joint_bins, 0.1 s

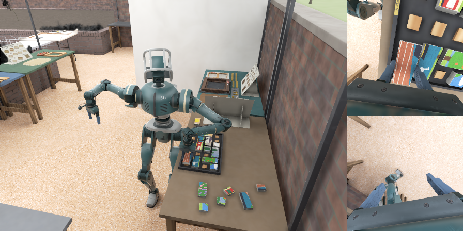R joints 90 122 -79 130 -82 99 -141, 198 -476 1044, -1 1 -100, -50 -87 0, 110. L joints 12 64 -33 136 59 -95 55, 287 269 875, 1 0 -100, 0 100 0, 49. Torso joints 427. Base. Camera 1584 477 1983, -84 -20 -50, -22 97 -1

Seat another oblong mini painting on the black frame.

128 128 128 128 128 128 128 255 126 127 126 127 125 130 128 95 128 128 128 128
